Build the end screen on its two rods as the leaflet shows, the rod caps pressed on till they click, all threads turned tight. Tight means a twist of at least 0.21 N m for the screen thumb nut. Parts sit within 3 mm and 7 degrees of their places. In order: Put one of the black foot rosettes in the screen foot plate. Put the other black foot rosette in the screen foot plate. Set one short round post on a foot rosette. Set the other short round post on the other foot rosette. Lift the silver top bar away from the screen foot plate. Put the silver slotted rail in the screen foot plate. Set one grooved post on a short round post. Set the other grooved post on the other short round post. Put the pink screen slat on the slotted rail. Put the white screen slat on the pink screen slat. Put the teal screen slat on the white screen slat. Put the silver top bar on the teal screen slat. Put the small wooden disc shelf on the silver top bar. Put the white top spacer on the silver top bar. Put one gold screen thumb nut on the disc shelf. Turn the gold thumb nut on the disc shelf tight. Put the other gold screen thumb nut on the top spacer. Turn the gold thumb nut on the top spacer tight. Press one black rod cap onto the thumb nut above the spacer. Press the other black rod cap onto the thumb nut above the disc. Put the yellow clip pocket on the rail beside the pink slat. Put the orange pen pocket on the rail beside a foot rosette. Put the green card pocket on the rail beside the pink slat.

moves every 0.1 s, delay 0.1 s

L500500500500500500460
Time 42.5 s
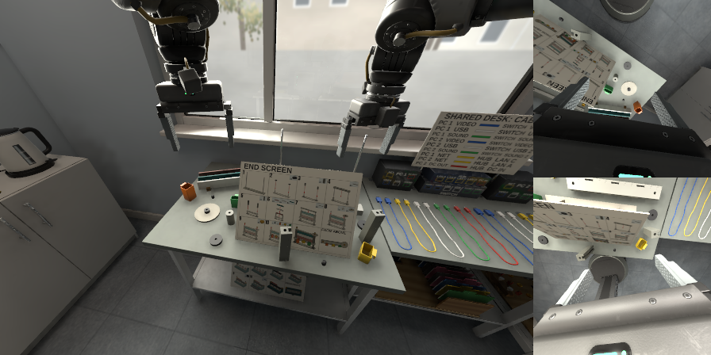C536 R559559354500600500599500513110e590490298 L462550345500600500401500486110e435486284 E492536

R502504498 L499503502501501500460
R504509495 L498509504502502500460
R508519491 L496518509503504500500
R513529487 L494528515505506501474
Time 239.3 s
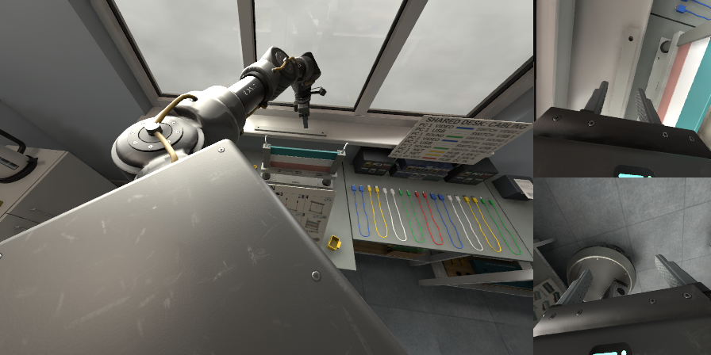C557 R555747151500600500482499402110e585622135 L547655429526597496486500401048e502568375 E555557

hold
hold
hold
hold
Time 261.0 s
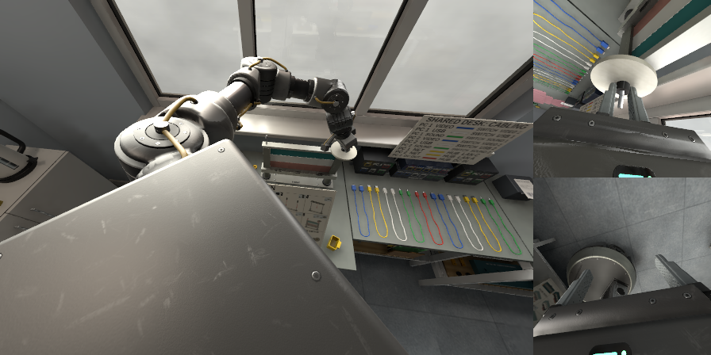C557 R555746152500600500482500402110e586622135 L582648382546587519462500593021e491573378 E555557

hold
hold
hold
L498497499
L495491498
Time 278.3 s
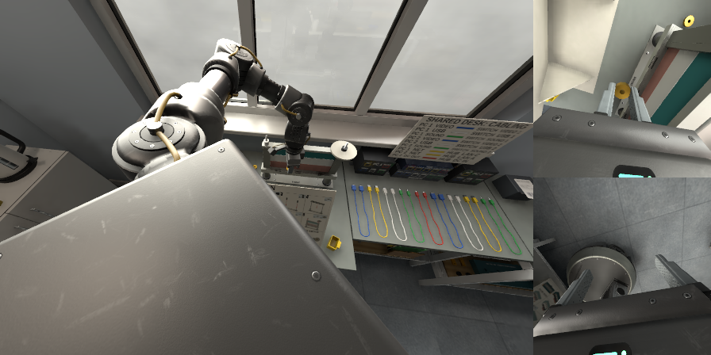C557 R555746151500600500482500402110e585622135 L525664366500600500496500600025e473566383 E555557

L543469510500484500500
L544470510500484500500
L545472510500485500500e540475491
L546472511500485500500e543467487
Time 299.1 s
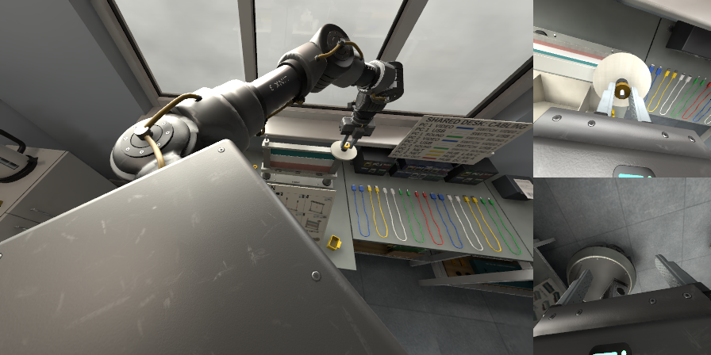C557 R555746152500600500482500402110e586621136 L581645381500600500598500479025e528552359 E555557

L501500502500554500500e502499500
L501500502500553500500e501501499
L502500502500553499500e499500500
L502500501500553499500e499500501
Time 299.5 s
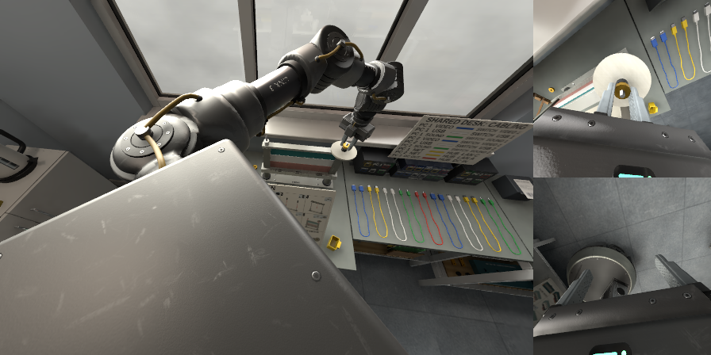C557 R555747152500600500482500402110e586622136 L581645381499600500555500416025e529553358 E555557

L502500501500554500500e501500499
L502500501500554500500e501500499
L502500501499554499500e499500500
L502500500499554499500e499501501
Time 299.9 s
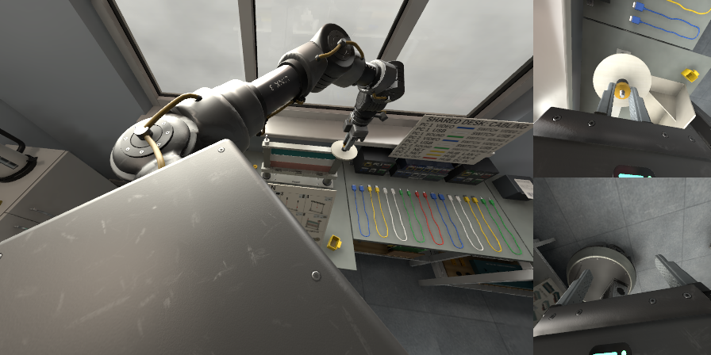C557 R555746151500600500482500402110e586622135 L581645381499600500470500405025e528552358 E555557

L502500500500554500500
L502500500500554500500e502498500
L502500500499554500500
L502500500499554500500
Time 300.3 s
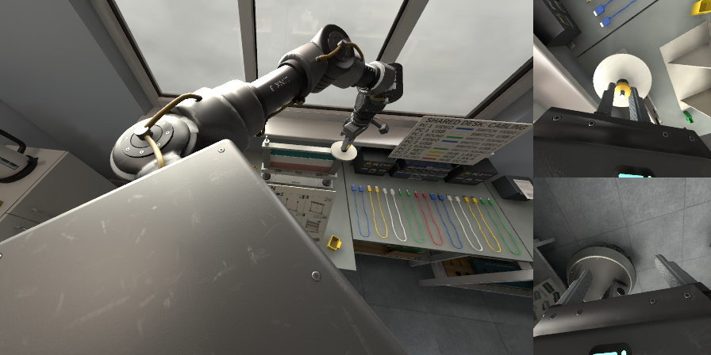C557 R555747152500600500482500402110e586622135 L582645381499600500411500454025e529551358 E555557

L501500499500542500500
L501500499500522500500
hold
hold
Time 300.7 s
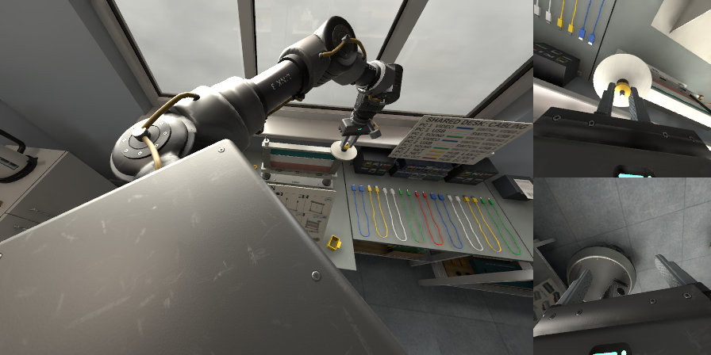C557 R555746151500600500482500402110e586622135 L581645381500600500400500491025e529549357 E555557

L501500499500500500511
hold
hold
hold
L500499500500496500500
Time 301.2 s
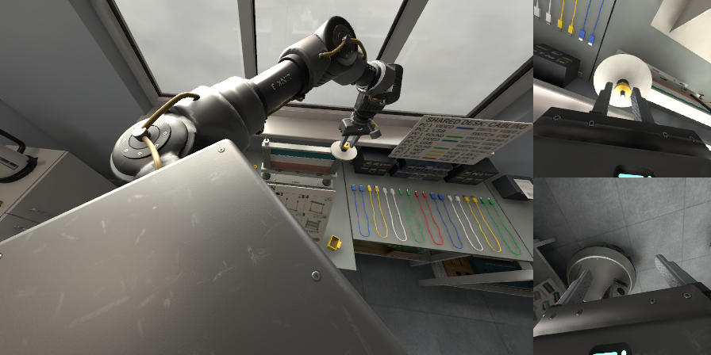C557 R555747151500600500482500402110e585622135 L582645381500600500400500491036e529549357 E555557

L500499500500478500500
L500500501500458500500
L499501501500448500500
L499501500500446500500
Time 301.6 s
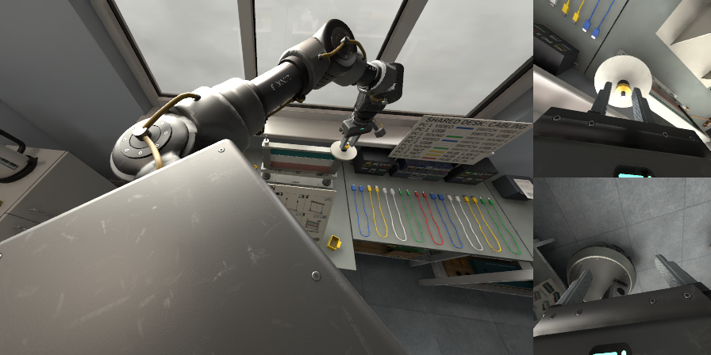C557 R555747152500600500482500402110e585622135 L582645381500600500412500452036e529552358 E555557

L500500500500447500500
L500500500500447500500
L500499500500446500500
L499500500500446500500
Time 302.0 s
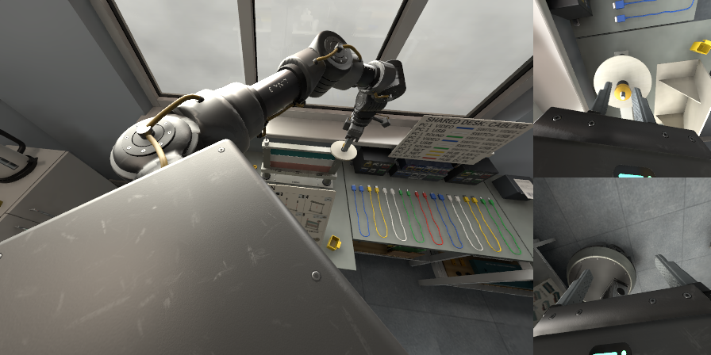C557 R555747152500600500482500402110e585622135 L582645381500600500462499408036e528555358 E555557

L500500500500447500500e501505501
L500500500500447500500
L500500500501446500500e500499500
Re500500500 L500500500500447501500
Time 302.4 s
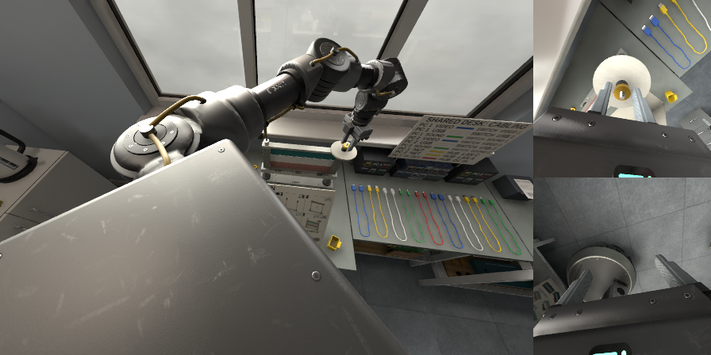C557 R555746151500600500482499402110e585622135 L582645381500600499539499408036e528558358 E555557

L500500500500447500500e500499500
L500501499500446500500
L500498500500446500500e500496502
L499500500500446500500
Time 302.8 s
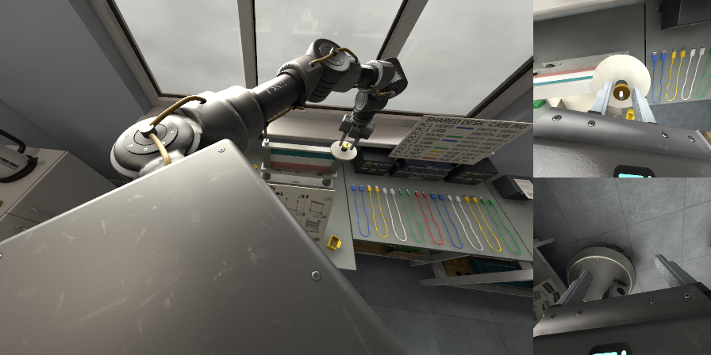C557 R555747151500600500482500402110e585622135 L582645381500600500596500471036e528558358 E555557

L499499500500446500500e499498501
L500500500500446500500e501499500
L500500500500446501500e503498498
L500501499500446500500
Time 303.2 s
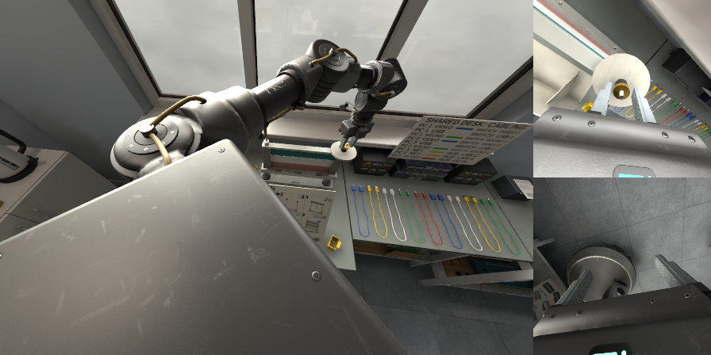C557 R555747152500600500482500402110e585622136 L582646381500600500592500538036e528558358 E555557

L500499500500447500500e500500501
L499500500500447500500e500498500
L499500500500447500500e500498500
L500501500500446500500e502500500
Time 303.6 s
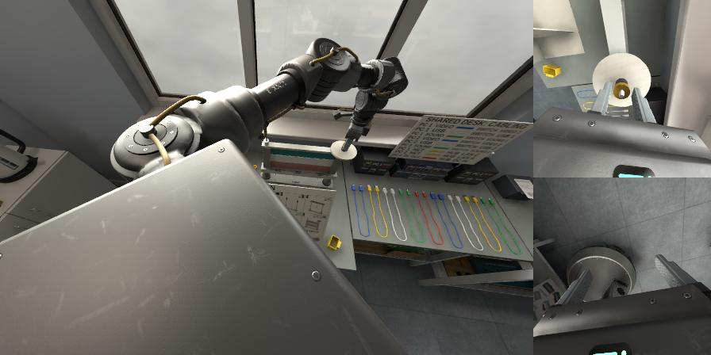C557 R555747151500600500482500402110e585622135 L581645381500600500538500592036e528558358 E555557

L500500500500446500500e500500500
L501499500500446500500e500500500
L500499500500446500500e499501500
L499500500500449500500e500499501
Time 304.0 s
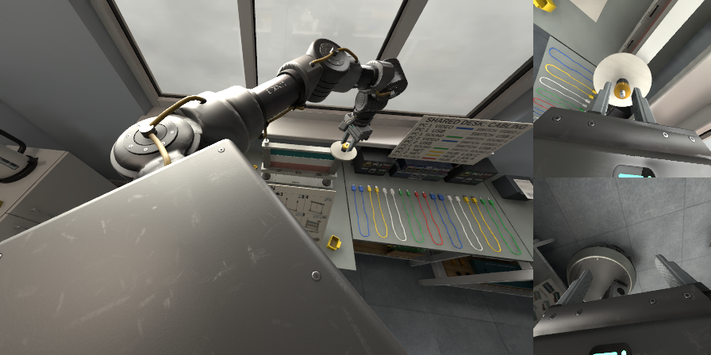C557 R555747152500600500482500402110e585622136 L582645381500600500453500588036e528558358 E555557

L499500500500468500500
L500500500500487500500
hold
hold
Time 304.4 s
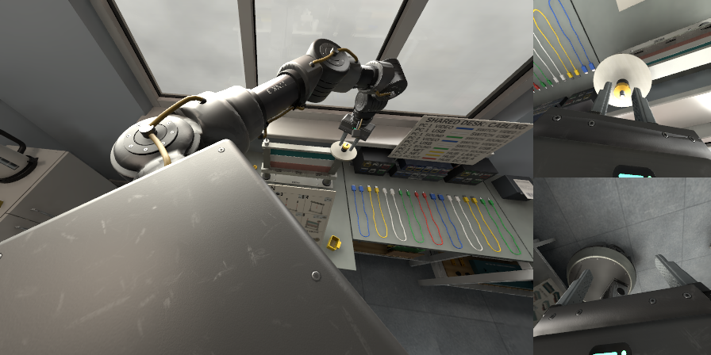C557 R555747152500600500482500402110e585622136 L582646381500600500423500564036e528558358 E555557

L500500500500501500464
hold
hold
hold
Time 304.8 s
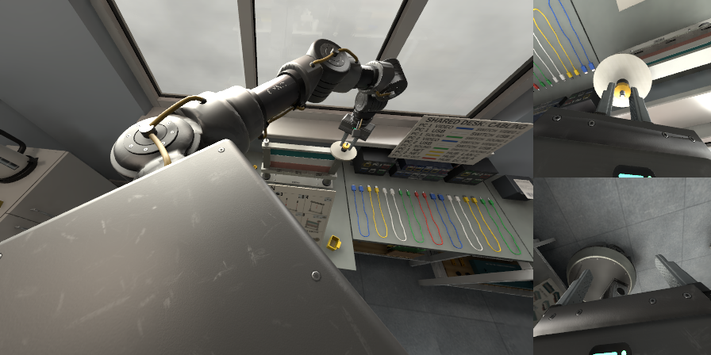C557 R555747152500600500482500402110e585622136 L581646381500600500423500564025e528558358 E555557

L500499500500504500500
L500499500500522500500
L500499500500541500500
L500499500500552500500
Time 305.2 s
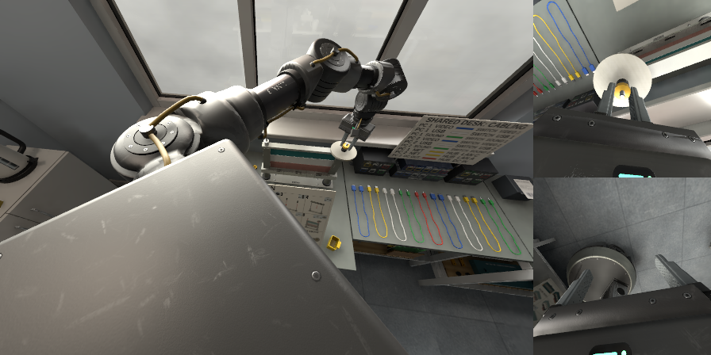C557 R555747151500600500482500402110e585622136 L581646381500600500432500573025e528558358 E555557

L500499500500553500500e500488501
L500499500499554500500
L500499500500554500500e500496501
L500499500500554500500
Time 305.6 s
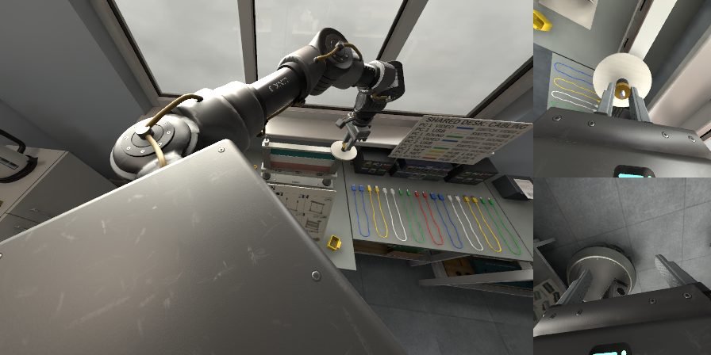C557 R555746152500600500482500402110e586622135 L582645381500600500502500600025e528553358 E555557

L500499501500554500500e500498499
L500499501500554500500e501499500
L500499501500554500500e500500500
L500499501500553500500e499501500
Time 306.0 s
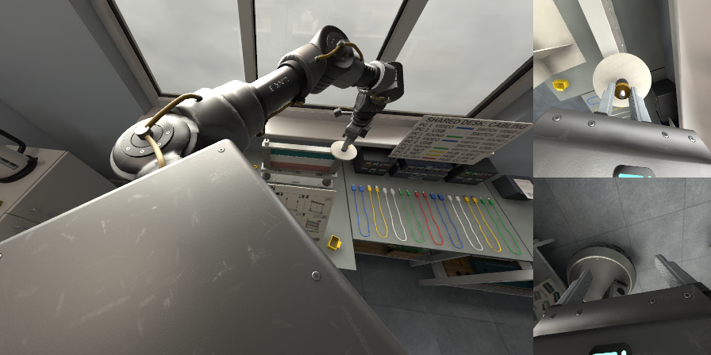C557 R555747152500600500482500402110e586622136 L582646381500600500573500569025e528553358 E555557

L500499501500553500500
L500499501499553500500e501500499
L501499501500554500500e501503500
L501499501500554500500
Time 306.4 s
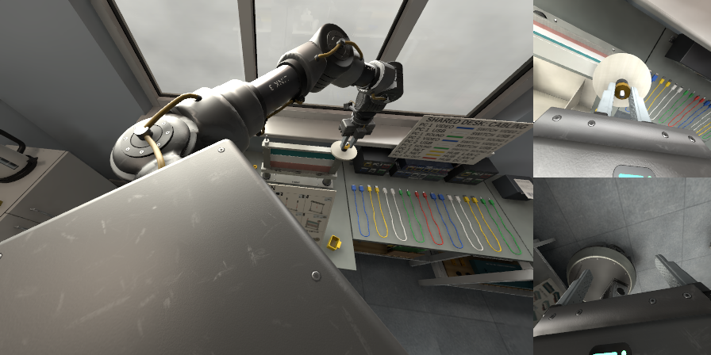C557 R555746152500600500482500402110e586622135 L581645381500600500600500498025e528552358 E555557

L501499501500554500500e502499499
L501499501500554500500
L501499501500554500500e501500500
L501499501500555499500
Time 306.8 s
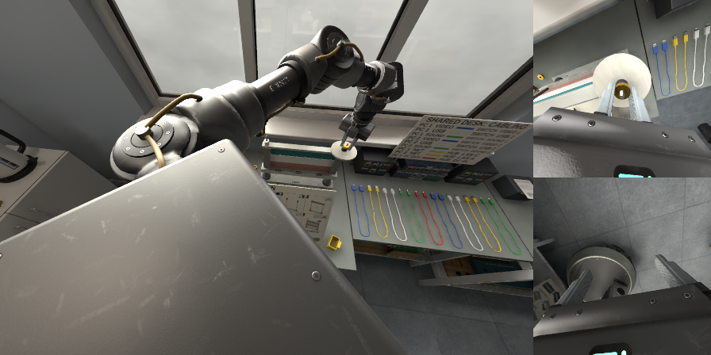C557 R555746152500600500482500402110e586622136 L581646381499600500561500421025e529552358 E555557

L501499501500553499500e500501500
Re499500500 L501499501500554500500e500503500
L502499501499554500500
L502499501499555500500e500501500
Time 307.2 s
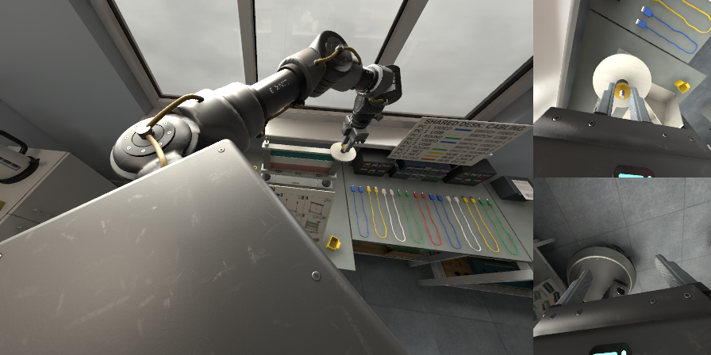C557 R555748151500600500482499402110e585623136 L581647381499600500498500400025e528554358 E555557

Re502499499 L502499500500554499500e499501501
L502499500500554499500
L502499500499554499500
L501499500499553500500
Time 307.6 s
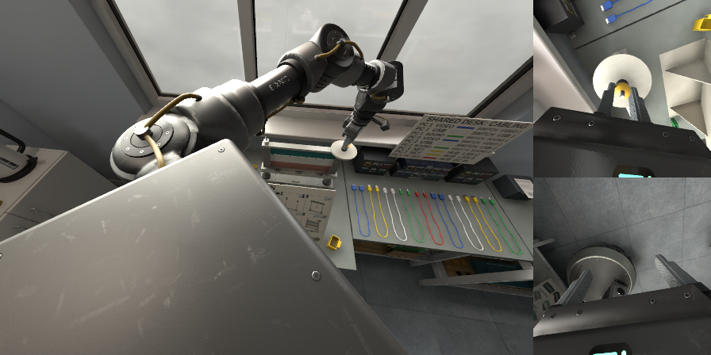C557 R555746151500600500482499402110e586621135 L581646381499600500427499432025e528552358 E555557

L501499500500550500500
L501499500500532500500
L501499500500513500500
hold
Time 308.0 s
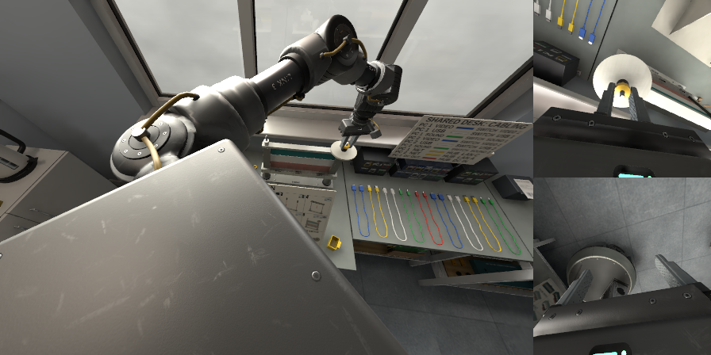C557 R555747152500600500482500402110e585622136 L581646381500600500400500491025e529548357 E555557

hold
L501499500500499500511
hold
hold
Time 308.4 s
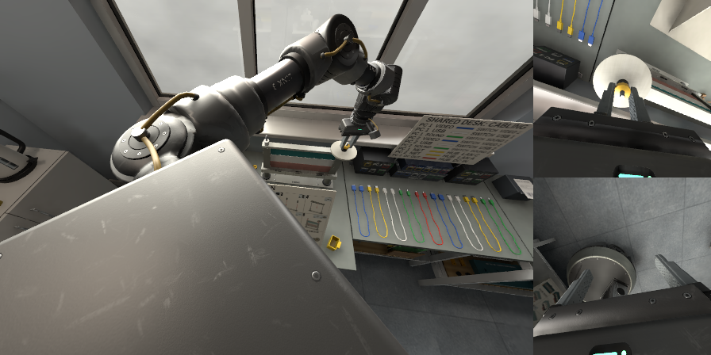C557 R555746152500600500482500402110e586622135 L582646381500600500400500493027e529548357 E555557

hold
L499501499500496500500
L499501500500478500500
L499500500500458500500
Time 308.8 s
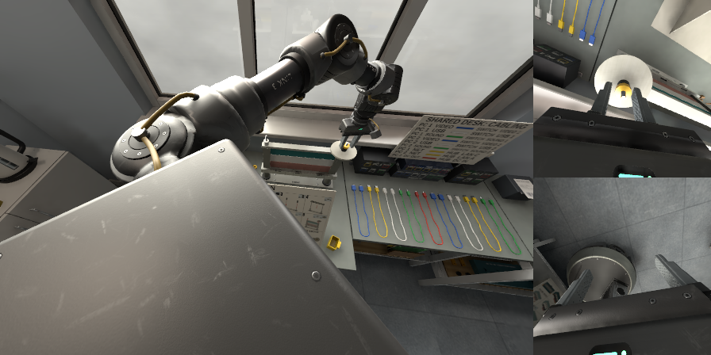C557 R555746152500600500482500402110e585622135 L582646381500600500402500481036e529549357 E555557

L500500500500448500500
L500500500500447500500
L500500500500446500500
L500500500500446500500
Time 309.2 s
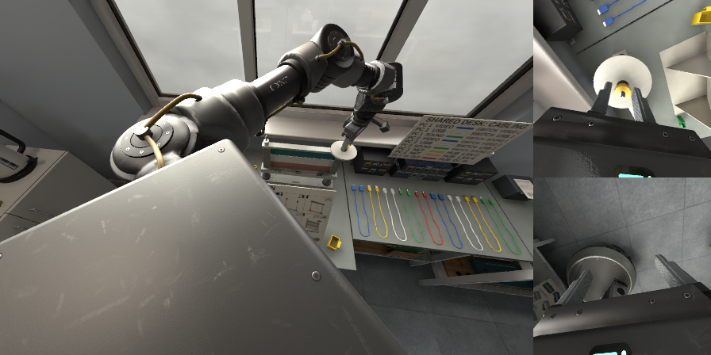C557 R555746152500600500482500402110e585622135 L582646381500600499435500424036e528552358 E555557

L499500500500446500500
L500500500500446500500
L500500500500447501500
L500500500500447501500e503505497
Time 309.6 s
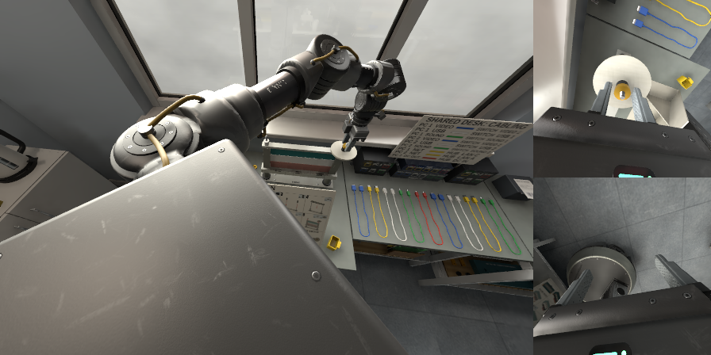C557 R555746151500600500482500402110e586622135 L582645381500600499518499402036e528558358 E555557

L500500499500447500500
L500499500501447500500e500500501
L500500501500447500500e500498499
L500500500500446500500
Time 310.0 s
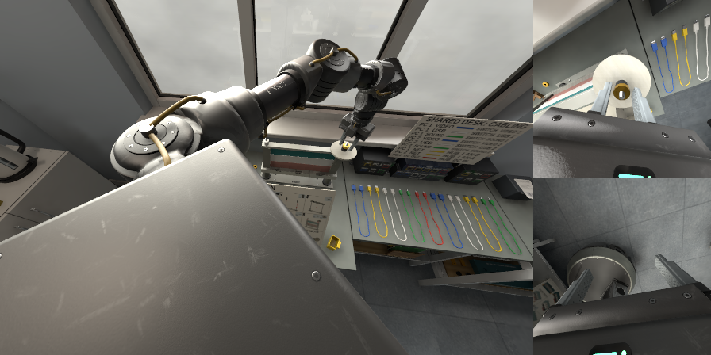C557 R555746152500600500482500402110e586622135 L581645381499600500576500435036e528558358 E555557

L500500500500446500500e500499501
L500500500500446500500
L500499500500447500500e500500501
L499500500500446501500e502499498
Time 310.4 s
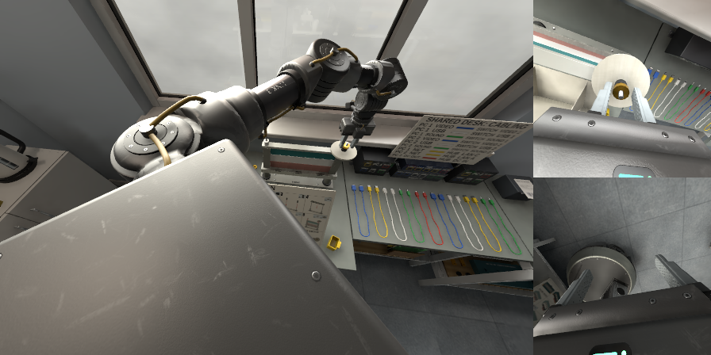C557 R555746152500600500482500402110e585622135 L582646381500600499598500518036e528558358 E555557

L500500500500447501500
L500500500501446500500e499500501
L500500500500446500500e498497501
L499499500500447500500
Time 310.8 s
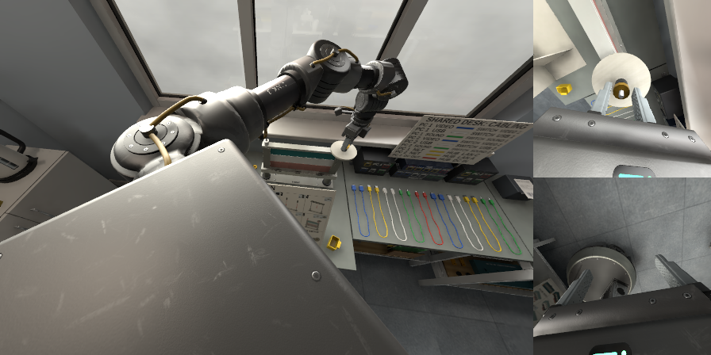C557 R555746152500600500482500402110e585622135 L581646381500600500564500576036e528558358 E555557

L500500500500446500500e501499500
L499500500500446500500
L500499500500446500500e499499500
L500500500500446500500e500500500
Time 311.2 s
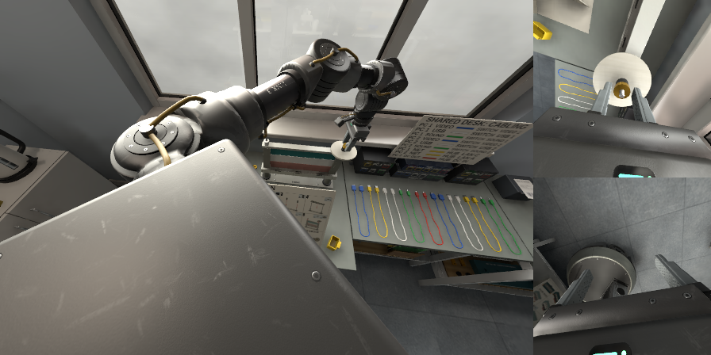C557 R555746152500600500482500402110e585622135 L582645381500600500492500600036e528558358 E555557

L500500500500447500500e500499500
L500500500500451500500
L500500500500468500500
hold
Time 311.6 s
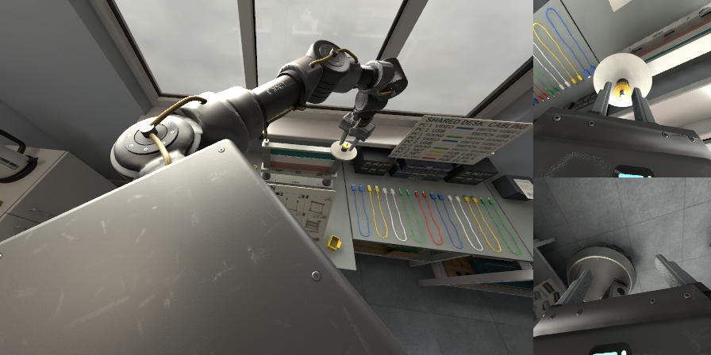C557 R555747152500600500482500402110e585622136 L582645381500600500428500569036e528559358 E555557

hold
hold
L499500500500500500464
hold
L500500500
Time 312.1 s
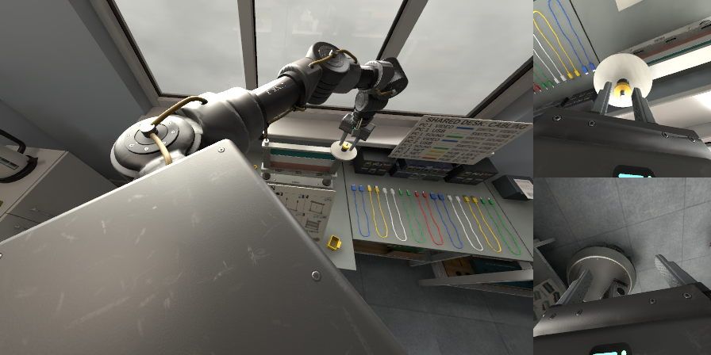C557 R555747152500600500482500402110e585622136 L581646381500600500424500565026e528559358 E555557

hold
L500500500500512500500e500494501
L500500500500534500500
L500500500500550500500
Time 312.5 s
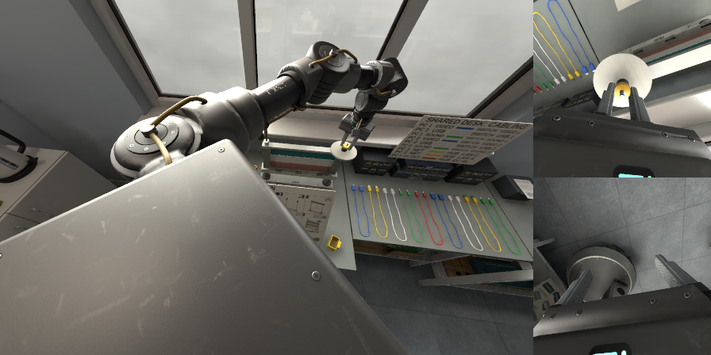C557 R555747152500600500482500402110e586622135 L582646381500600500428500570025e528558358 E555557

L500500500500555500500
L500500500500556500500
L500500500500556500500
L500500500500555500500
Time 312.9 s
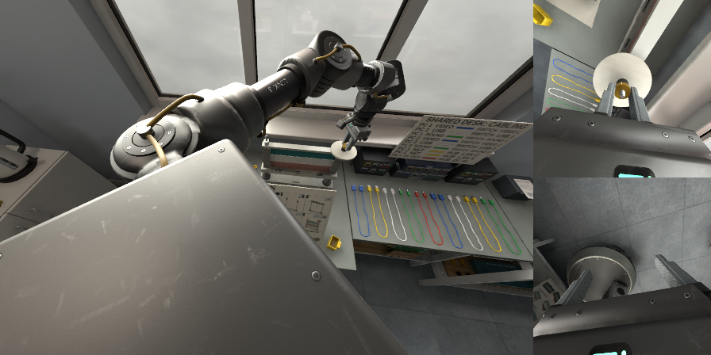C557 R555746152500600500482500402110e586622136 L582645381500600500497500600025e528554358 E555557

L500500501500555500500e500500500
L500500501500555500500
L500500501500556500500e500501500
L500500501500556500500
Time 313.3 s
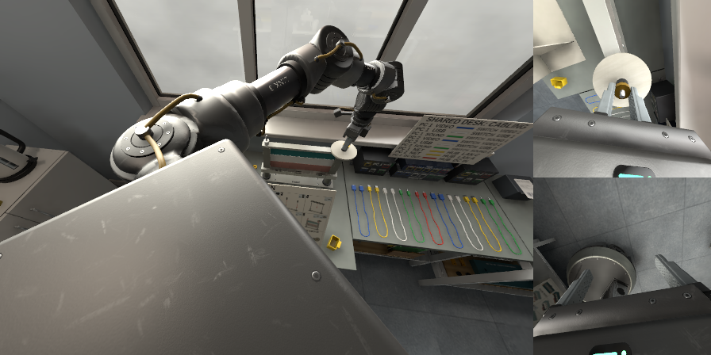C557 R555746152500600500482500402110e586622135 L582645381500600500570500571025e528552358 E555557

L500500501500556500500e500501500
L500500501500556500500e500503500
L501500502500555500500
L501500502500556500500e501501498
